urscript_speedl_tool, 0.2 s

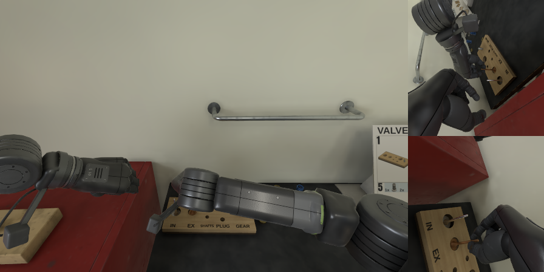R -46 427 394, 22 93 31, -59 -12 80, 0, tips 15 38 123, 16 54 125, 6 44 67, -10 41 60, -21 40 54. L -200 336 339, -4 82 57, -100 1 -7, 9, tips 15 -30 124, 15 -64 126, 7 -44 74, -10 -40 66, -21 -39 60. Base. Head 9 20. Camera 503, -1 48 88, 100 2 0

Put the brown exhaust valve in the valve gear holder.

speedl(in_tool([0.003, -0.001, 0.012, 0.00, 0.00, 0.00]), a=5) # right
rq_move(255) # right
set_thumb([0.000, 0.000, 0.000]) # right
set_index([0.000, 0.000, 0.000]) # right
set_middle([0.000, 0.000, 0.000]) # right
set_ring([0.000, 0.000, 0.000]) # right
set_little([0.000, 0.000, 0.000]) # right
speedl(in_tool([0.000, 0.000, 0.000, 0.00, 0.00, 0.00]), a=5) # left
rq_move(231) # left
set_thumb([0.000, 0.000, 0.000]) # left
set_index([0.000, 0.000, 0.000]) # left
set_middle([0.000, 0.000, 0.000]) # left
set_ring([0.000, 0.000, 0.000]) # left
set_little([0.000, 0.000, 0.000]) # left
set_base([0.000, 0.000, 0.00])
set_head([0.00, 0.00])
